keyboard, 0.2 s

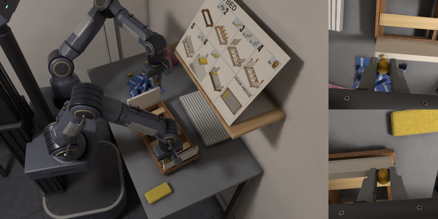R 23 1133 576, 0 100 0, -87 0 -49, 19. L -26 1057 932, 0 100 0, -87 0 -49, 19. Base. Camera 2019, 1 81 59, 100 -1 0

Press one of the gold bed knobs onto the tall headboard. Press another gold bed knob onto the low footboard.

R> f2 x19 L> x18
